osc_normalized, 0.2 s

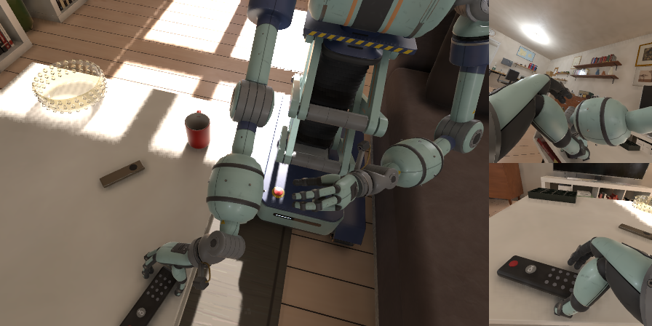R 677 -333 23, 44 -16 -88, -27 -96 4, 71, tips 15 4 125, 23 90 126, 6 90 125, -10 40 66. L 458 -72 218, 17 -95 -27, -80 3 -60, 90, tips 15 6 124, 24 -99 125, 6 -99 125, -10 -40 67. Camera 799 -153 761, -57 -8 -82, -23 97 7

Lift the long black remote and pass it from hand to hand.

[-0.005, -0.007, -0.027, 0.000, 0.000, 0.000, -0.49, 0.000, 0.000, 0.000, 0.000, 0.000, 0.000, 0.000, 0.000, 0.000, 0.000, 0.000, 0.000, 0.000, 0.000, 0.000, 0.000, 0.000, 0.000, -0.88, 0.000, 0.000, 0.000, 0.000, 0.000, 0.000, 0.000, 0.000, 0.000, 0.000, 0.000, 0.000]
